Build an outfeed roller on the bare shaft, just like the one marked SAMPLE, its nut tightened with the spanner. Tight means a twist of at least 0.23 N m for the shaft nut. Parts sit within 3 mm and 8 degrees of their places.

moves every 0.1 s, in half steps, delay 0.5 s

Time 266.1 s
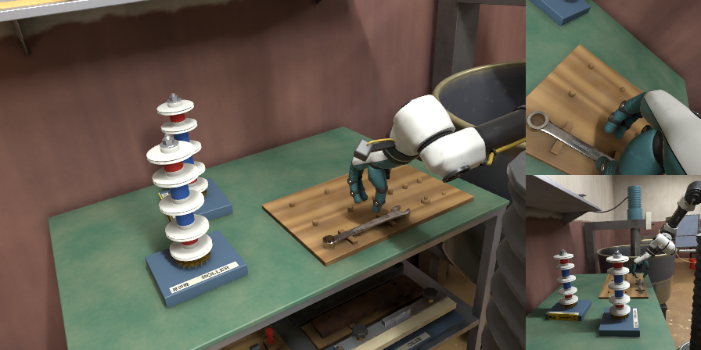C527 R541616436498600503455497589030t515524624i523569626m507569625r490540566l478539560e632561425

R496498498
R493500498
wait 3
R499512498
R497528500
R498544501
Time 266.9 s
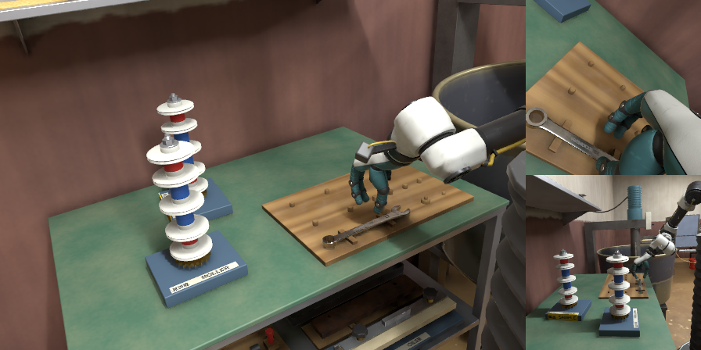C527 R540616436499600503455497589030t515524624i523569626m507569625r490540566l478539560e632562424

R498548501
R500546500
R500536500
R500522500
hold
hold
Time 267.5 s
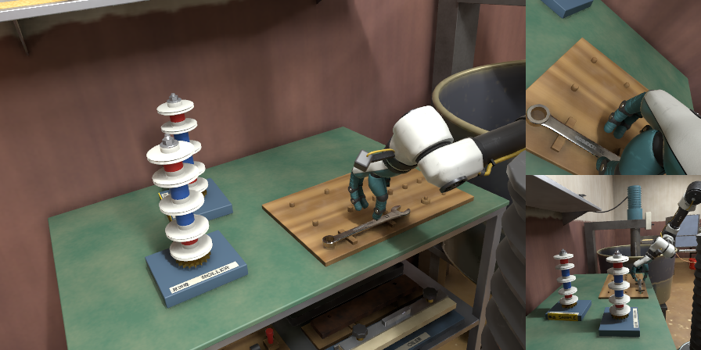C527 R540622436499600503455497589030t515524624i523569626m507569625r490540566l478539560e632566418

Rt500505500i500494500m500495500
hold
Rt500505500i500494500
Rt500504500i500494500m500495500
Rt500504500i500494500m500495500
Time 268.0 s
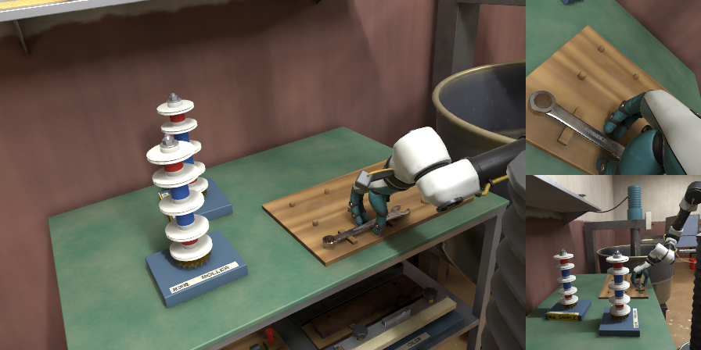C527 R541629437499600503455497589030t515524624i523569626m507569625r490540566l478539560e632569414

Rt500504500i500499499m500495500
Rt500499500m500495500
Rt501506499i499495499m500498499
Rt502516495i499490498m499494497r500500497l500500498
Rt503525491i498486496m499490495l501500497
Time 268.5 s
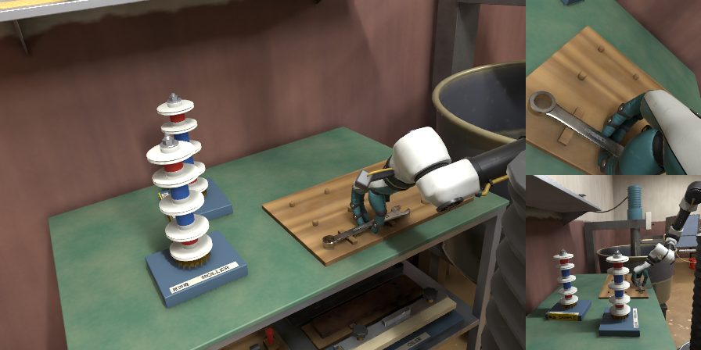C527 R541629437499600503455497589017t515530624i524561626m507563625r490540566l478539560e632568414

Rt503526490i498486495m499489495r500500497
Rt503526490i497485495m499488495r500500497l501501497
Rr500500497
Rr500500497l500500498
Rr500500497l500500498
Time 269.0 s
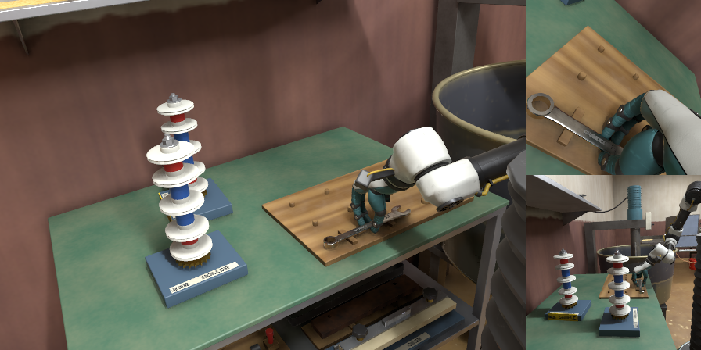C527 R541629437499600503455497589014t515531625i524559626m507560625r490540566l478539559e632568414

hold
Rt503526490m500489495r500501497l500501498
hold
R498488497502498499500
R494472495i498485494r499501499l500501498
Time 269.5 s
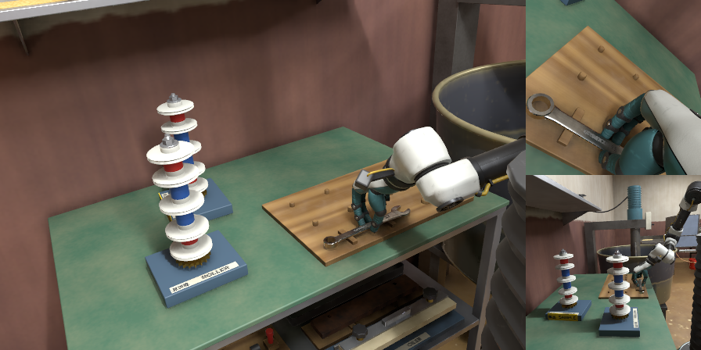C527 R541629437499600503455497589012t515532624i523559626m506559625r490540559l479540554e632568414

R483456488500490500500
R468448479500478500500
R454444467500468500500r500501499
R445440462500462500500
R443440459500460500500
R443438459500458500500
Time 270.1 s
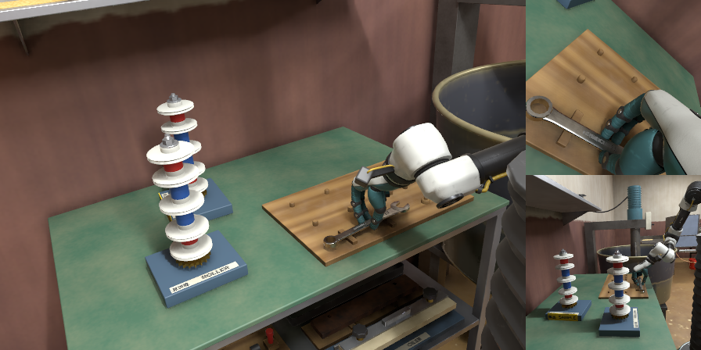C527 R540625436499600503453497588012t515532624i524558626m506560625r490541557l478542551e632567416

R444440460500460500500
R444440460500460500500
R444440460500460500500
R443440459500458500500
R443440459497460500500
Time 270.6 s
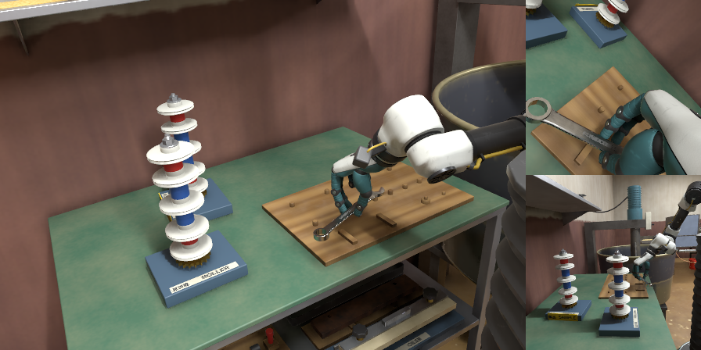C527 R528611428498600503429497570012t514532624i525558626m506560625r490542556l478542551e626568420

R443440459497460500500
R443440459500460500500
R443440459500460500500
R443440459500460500500
R444440457498460501500
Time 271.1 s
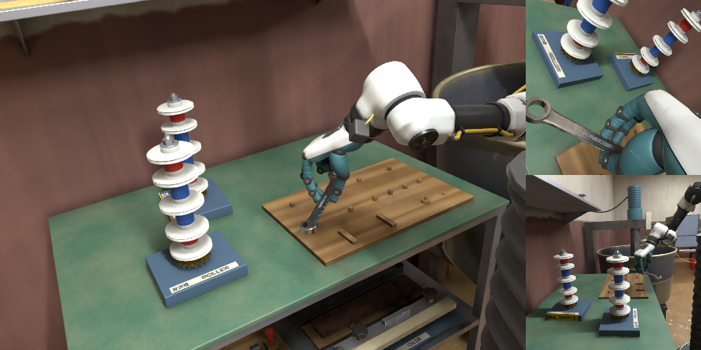C527 R516599420497600502411497545012t514532624i525558626m506560625r490542556l478542551e617569423

R444440457498460501500
R443438459500458500500
R444438460500458500500t505526490i496485494r500501500
R443440459500460500500
R445440459500460500500
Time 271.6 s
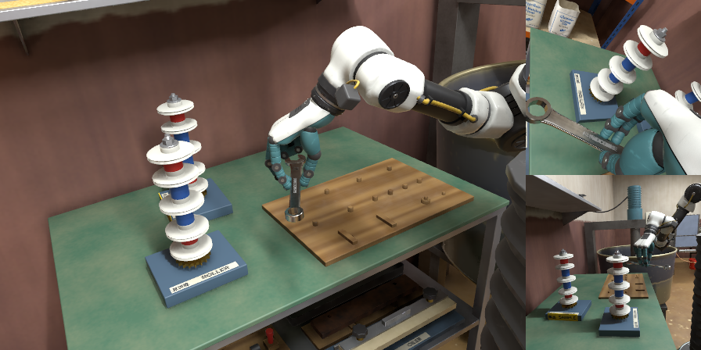C527 R501584410497600500401497511012t514532624i525558626m506560625r490542556l478542551e596573423

R444438457498460501500
R445438459498460501500
R447440460500460500500
R450454468500466500500
R455480482500474500500
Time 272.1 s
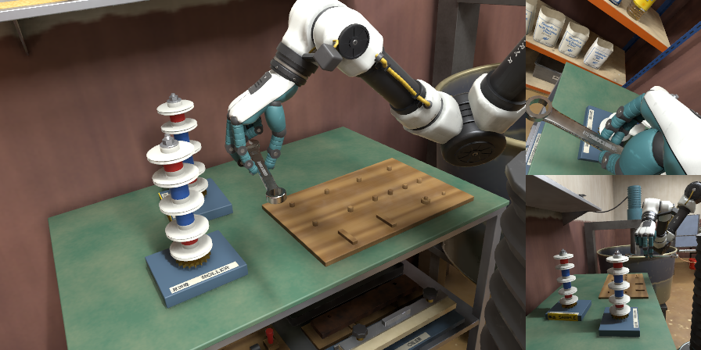C527 R488570401498600499403498477012t515532624i524558626m506559625r490543556l478542551e572574415

R465506494500484500500
R478522504
R489522506
hold
R500500500
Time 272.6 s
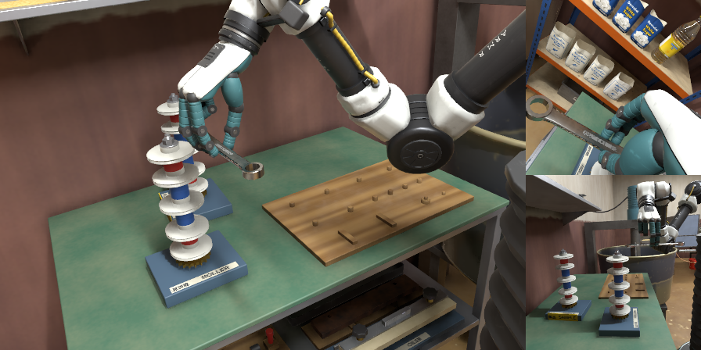C527 R475560393498600498414498449012t515532624i524558626m506559625r490543556l478542551e551568406

hold
hold
hold
hold
R506494498
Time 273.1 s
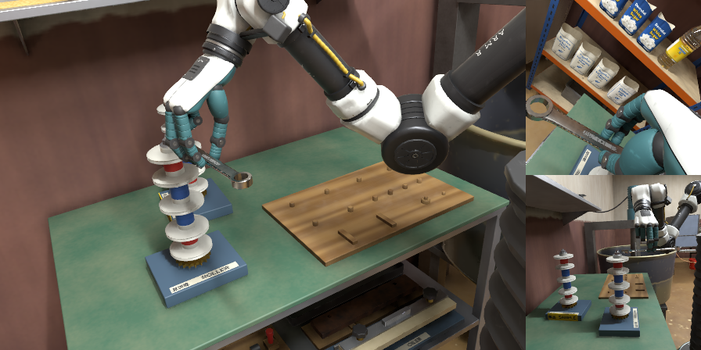C527 R471564394498600498416498446012t515532624i524558626m506559625r490543556l478542551e550568405

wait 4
R500496500
R498498504t504526490i497484493m499490495
R495500506
R495500506
R495498506
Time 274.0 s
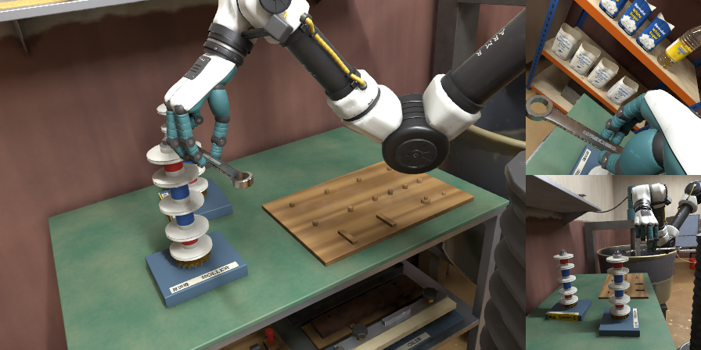C527 R472564394498600498416498446012t515532624i524558626m506559625r490543556l478542551e551568406

R495498506
R495496506500498500500
R495496506
R495496506500496500500
R495496506
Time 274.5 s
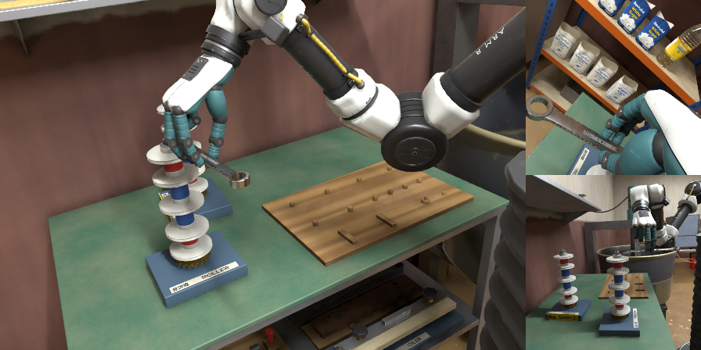C527 R470564396498600498416498446012t515532624i524558626m506559625r490543556l478542551e550567407

R493496508500496500500t503525491m500491496
R495496509
R495496509500496500500
R495496509
hold
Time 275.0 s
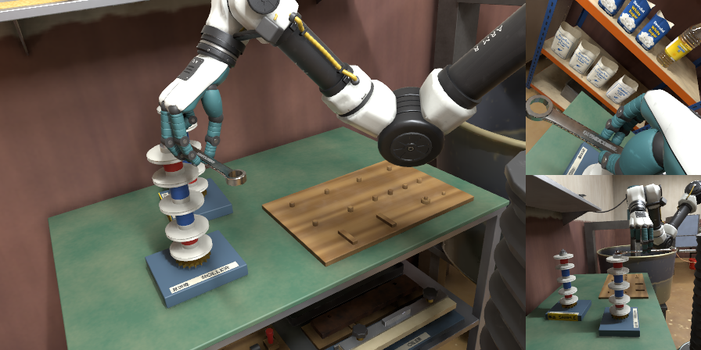C527 R469564398499600498417498444012t515531624i524558626m506559625r490543556l478542551e550566409

hold
hold
hold
hold
R498494494500508500500
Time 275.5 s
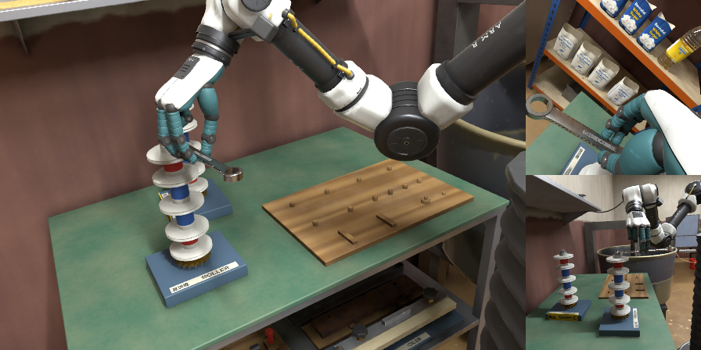C527 R467565400499600497418498442012t516531625i524558626m506559625r490543556l478542551e549564410

R493494491500516500500
R485494484500526500500
R480496480501534502500
R475496481503540500500
R474496482503540500500
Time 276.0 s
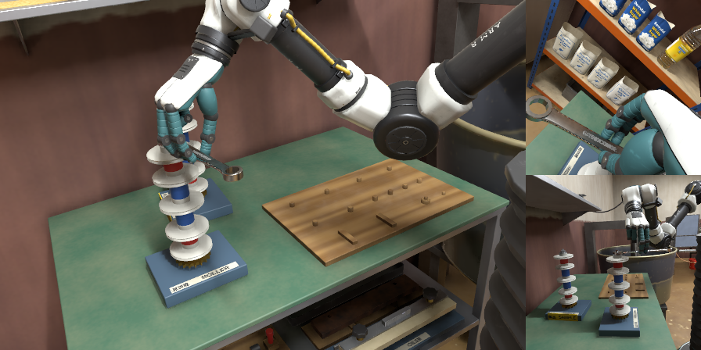C527 R467565400499600498417498444012t515531625i524558626m506559625r490543556l478542551e549564410

R472496486500540500500
R470496488500540500500
R470496490500540500500
R470494490503542500500
R469496493503542500500
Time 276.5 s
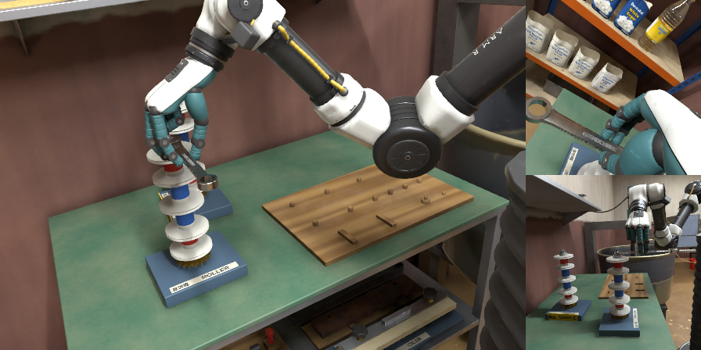C527 R462564397498600498405498468012t514531625i524557625m506559625r490543556l478542551e544567397

R469496496501542502500
R469496499501540502500
R470496500501540502500
R470496503501540502500
R469496506501540502500
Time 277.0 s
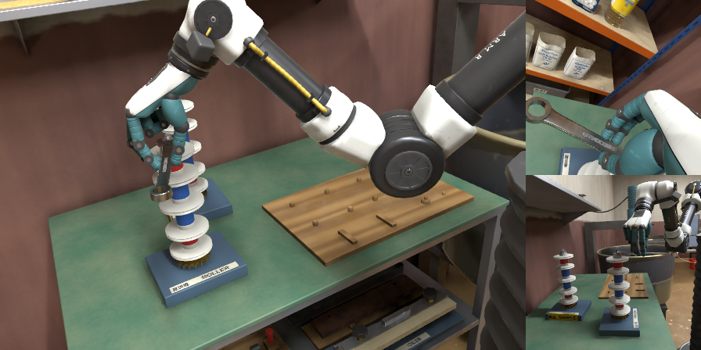C527 R455564395498600499400498501012t514531625i523557625m506559625r490543556l478542551e539566383

R469496509500542500500
R470496510500542500500
R471496512501542502500
R473496514503540500500t505527490m500493497
R473494518503540500500
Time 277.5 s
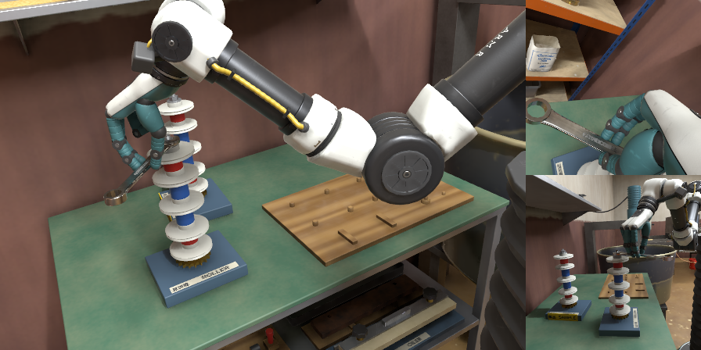C527 R447565396498600500406498534013t514531625i523557625m506559625r490543556l478542551e535562375

R475494520501540502500
R476496521501540502500
R477496523501542502500
R478494524501542502500
R480494526501540502500
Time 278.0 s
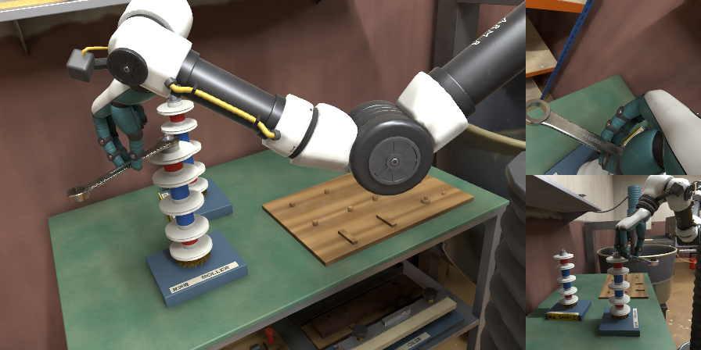C527 R441565399498600501421498561012t514530625i523556625m507559625r490543556l478542551e531557372

R484496525500534500500
R490496520500526500500
R495494514501516502500
hold
R499494506
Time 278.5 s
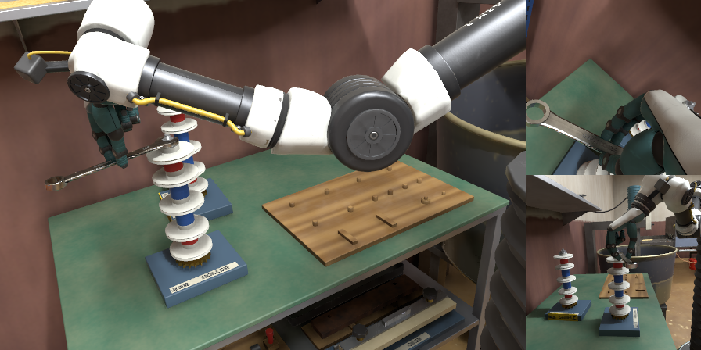C527 R436565403499600502445498584013t514530625i523556625m507559625r490543556l478542551e524548372

hold
hold
R501496504
R501496502500498500500t507528489
R501496502500496500500
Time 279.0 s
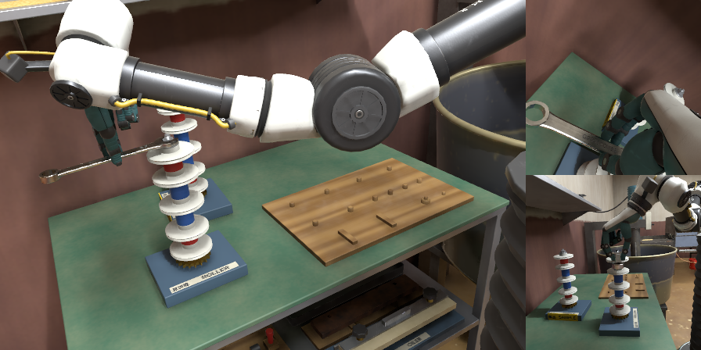C527 R434565406499600502458498591013t514530625i523556625m507558625r490543556l478542551e521541372

R503496500500494500500
hold
R504494499501496502500
R503494498501496502500
R503496498500494500500
R503496498
R505496496500496500500
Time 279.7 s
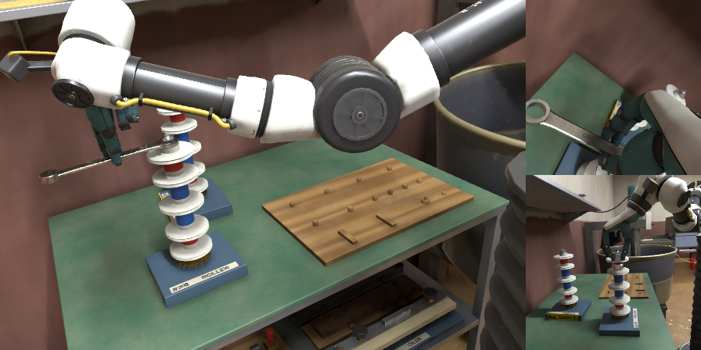C527 R434565406499600502456498590012t515530625i523556625m507558625r490543556l478542551e521542372

R504496495
R499496493500498500500
R495496491
R493494488
R490496487500502500500
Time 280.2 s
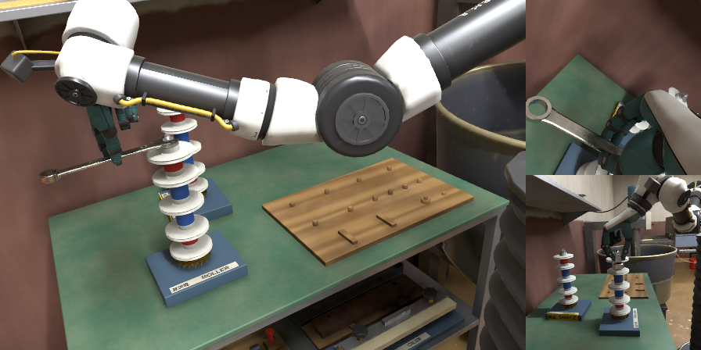C527 R434564406499600502453498588012t515531624i524557625m507559625r490543556l478542551e522543372

R490494487
R490496487
R490494487500502503500
R490496487
R491496489500502500500
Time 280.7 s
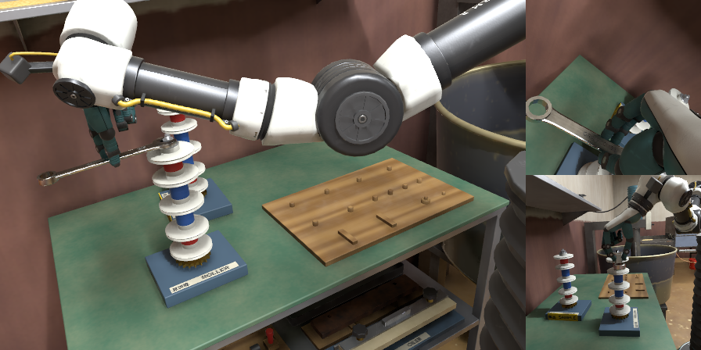C527 R433565404499600502452498588012t515531624i523557625m507559625r490543556l478542551e521542371

R495496491
R499494496
hold
hold
hold
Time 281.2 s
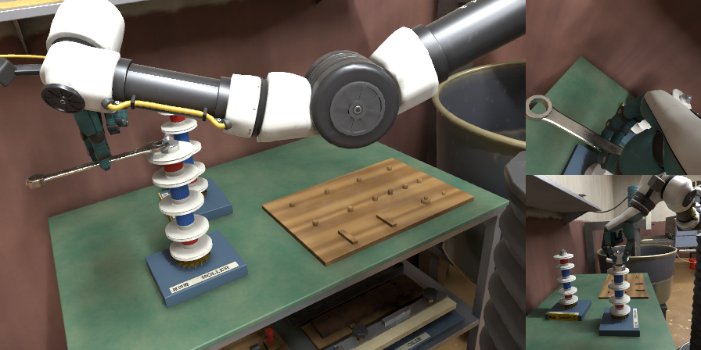C527 R430565402499600502454498589012t516531624i524557625m507559625r490543556l478542551e520539370

R495482491
R491470482
R503454475
R529454475500502500500
R561464478
R587482481500502500500
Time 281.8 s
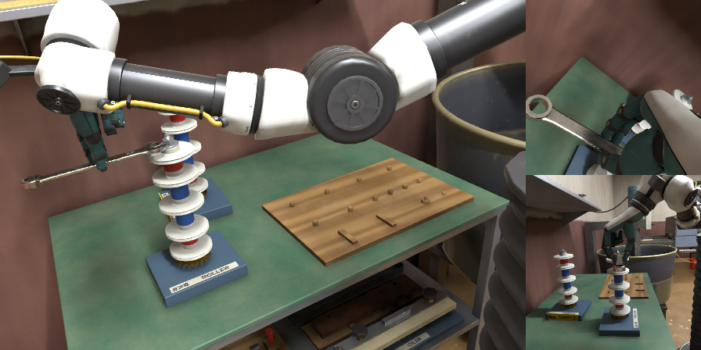C527 R429564402499600502454498589012t516531624i524557625m507559625r490543556l478542551e519537370

R605500489
R616512496500502497500
R619528509500502497500
R614540523500504497500
R605552535
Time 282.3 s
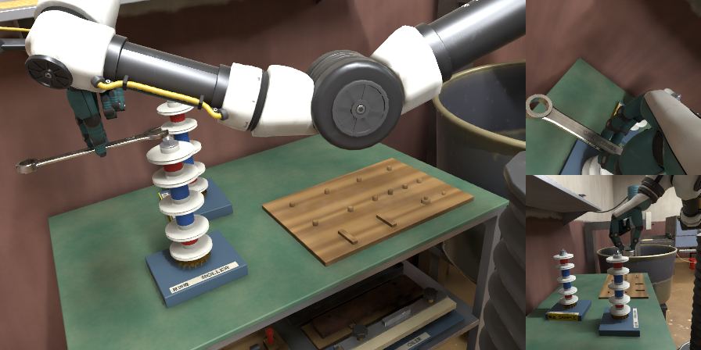C527 R437556397498600502455498589012t516531624i524557625m507559625r490543556l478542551e522543366

R599558542
R598564545500502497500
R596562545
R596562545500502497500
R594560543502502499500
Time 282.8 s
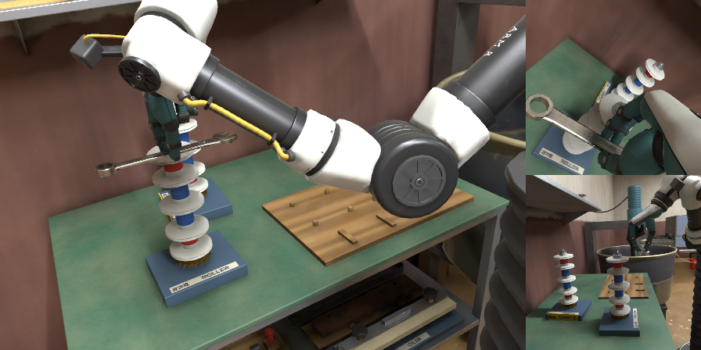C527 R464564400498600502457498590012t516531624i524557625m507559625r490543556l478542551e538564365

R594560543502502499500
R594562543502502499500
R596562545500502497500t504527490i497484493
R596562545500504497500
R596560545
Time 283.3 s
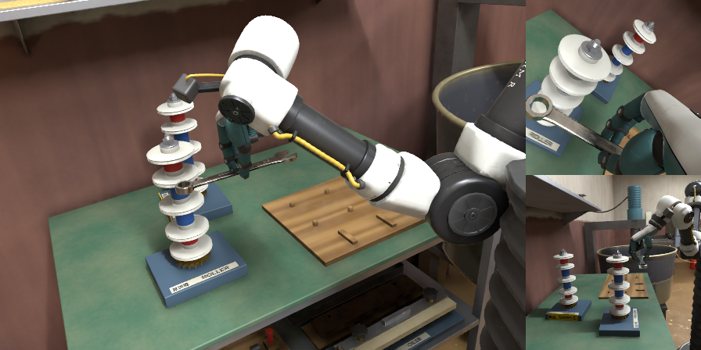C527 R487580411500600502458498591012t516531624i524557625m507559625r490543556l478542551e560580374

R594560543
R594560543502502499500
R594562543
R593562545499502498500
R593562545499502498500
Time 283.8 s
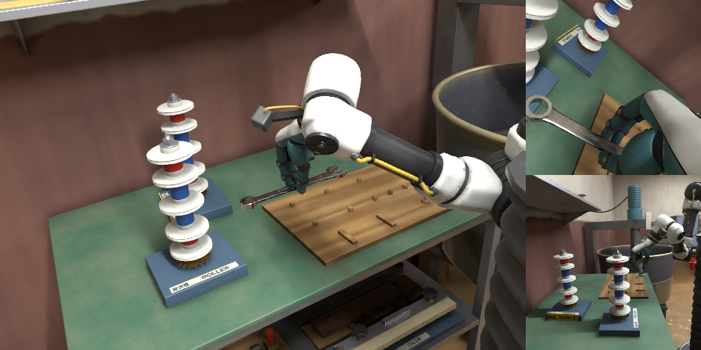C527 R509596422501600502460498592012t515531624i524557625m507559625r490543556l478542551e589586391

R579562537
R558562526
R534556514502502499500
R515548506
R502532499
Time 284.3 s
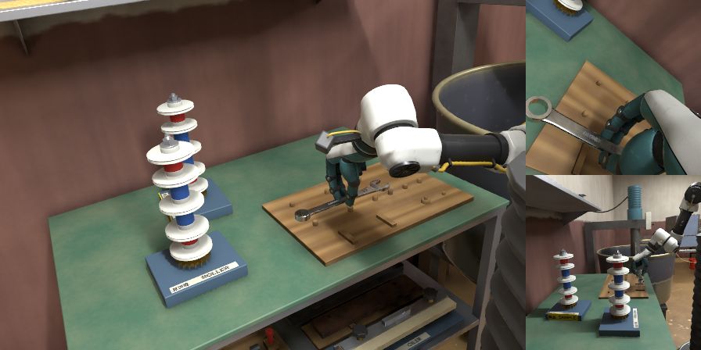C527 R532611433501600502461499592012t515531624i524557625m507559625r490543556l478542551e621573415

R498514497500500500500
hold
hold
R499496498
R499498498
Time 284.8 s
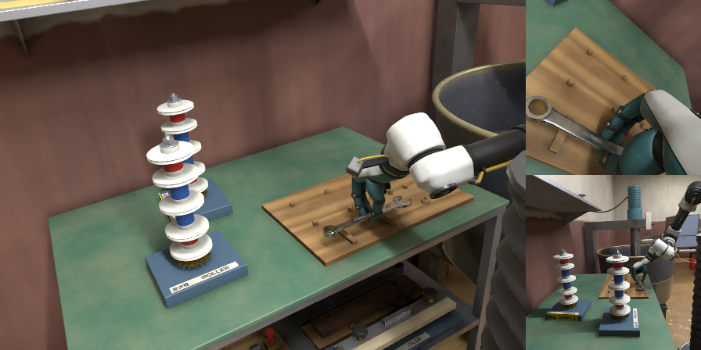C527 R541624437502600503462498592012t515531624i524557625m507559625r490543556l478542551e630569416

R496504498502502499500
R496512498
R493516498502504499500
R496514498t503519494i498488496m499494498
R496508498t501506499i499497499m500498500
Rt500499500i500501500m500501500
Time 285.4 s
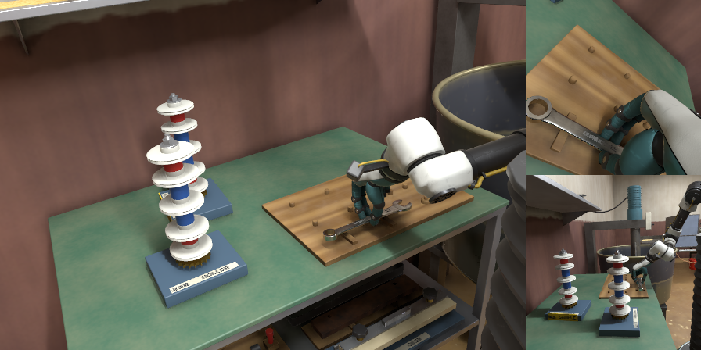C527 R541625437502600502462498592012t515531624i524557625m507559625r490543556l478542551e630569415

Rt500497500i500503500m500503500
Rt500496499i500507499m500506499
Rt501492499i500512499m500510499r500500503l500499501
Rt500494500i500509500m500507500r500499504l501498505
Rt500498500m499504500r500498507l500498504
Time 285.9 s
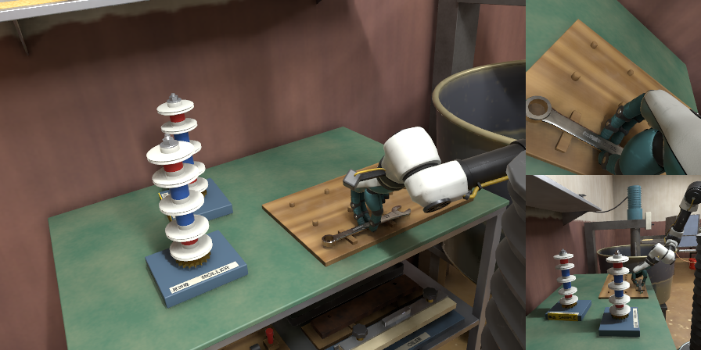C527 R540628437502600503464498593014t515530625i524558626m507560626r490543556l478542551e629572412

Rl501498504
Rt500502500r500500503l500499504
Rr500500502
Rr500500502l500501503
Rl501500502
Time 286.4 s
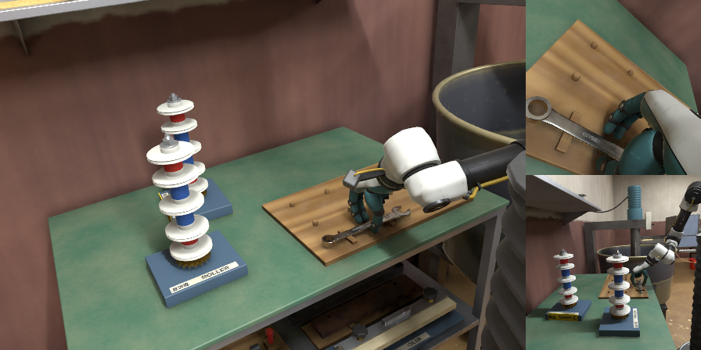C527 R540628437502600503464498593032t515522624i524569625m507569625r490542559l478540553e629572412

hold
Rr500499501
hold
hold
R498498497
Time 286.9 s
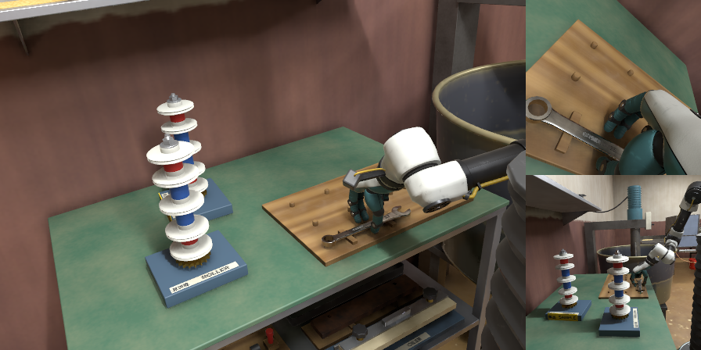C527 R540628437502600503464498593031t515524624i524570625m506570625r490541566l479539560e629572412

R496500498
hold
R496498498
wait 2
R498496497
R498482497
R498466497501502502500t500494500i500506500m500506500
R495454496499506506500t500482500i500518500m500518500
R491450495496512511500t500481500i500519500m500519500
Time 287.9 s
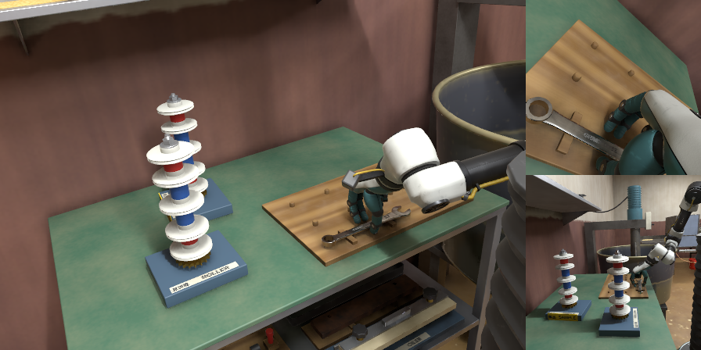C527 R540629437502600503464498593031t515524624i524570625m506570625r490540566l479539560e628572412

R487450493493520518500
R484450489491524525500
R483450488492526526500
R482450486494526528500
R482450486494526528500
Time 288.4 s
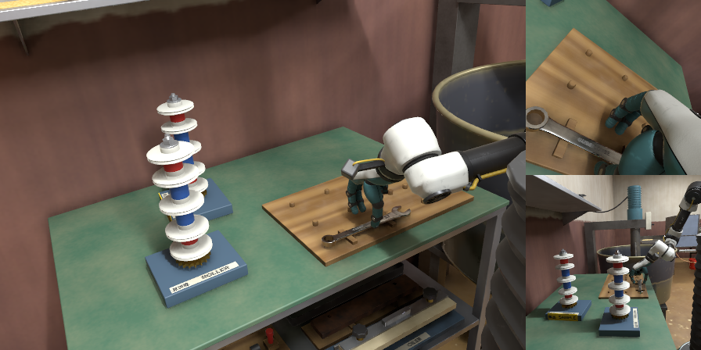C527 R539621437499600502467498594059t515510625i524584626m506584625r490540566l479539560e628570416

R482450486496526528500
R482450486498526527500
R481452485499528528500
R481452485499528528500
R481454485501526527500
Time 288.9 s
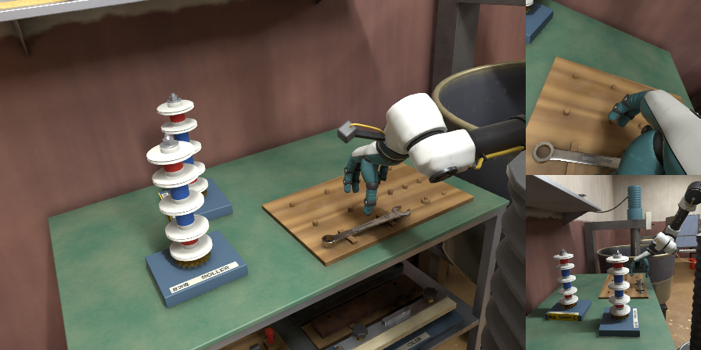C527 R534610434477597499488499599070t515504624i524589625m506589625r490540566l479539560e629567419

R482456486502524526500
R483460485503522523500
R486468488503518518500
R490478490503512513500
hold
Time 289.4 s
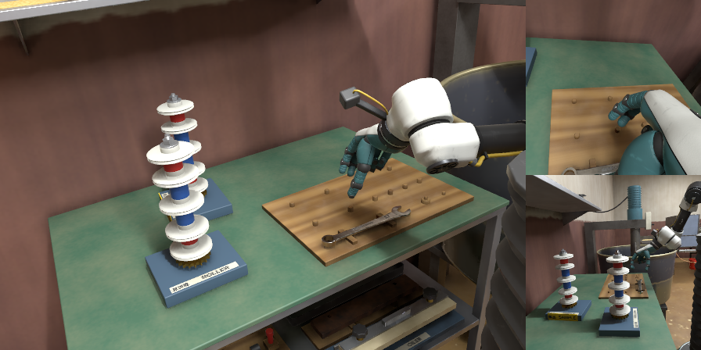C527 R530598432456589505511499599071t515504624i524589625m506589625r490540566l479539560e626574410

hold
R499498498
hold
hold
hold
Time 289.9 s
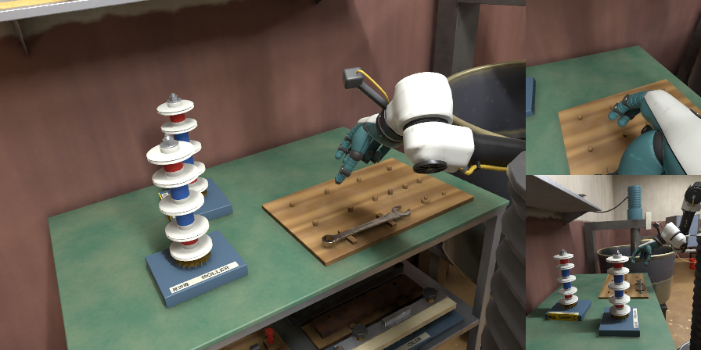C527 R527591430445582514524500597071t515504624i524589625m506589625r490540566l479539560e622580399

hold
hold
hold
hold
hold
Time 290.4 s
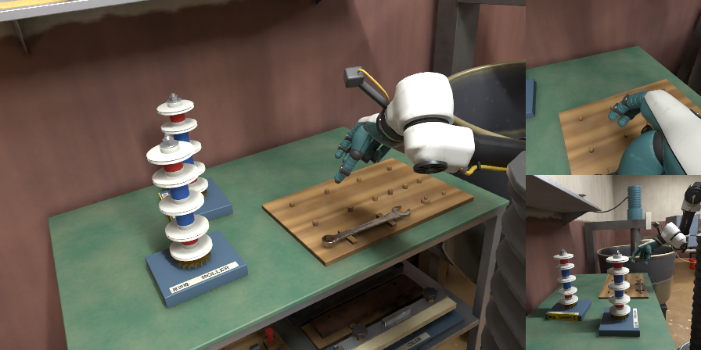C527 R527591430445582514524500597071t515504624i524589625m506589625r490540566l479539560e622580399

hold
hold
hold
hold
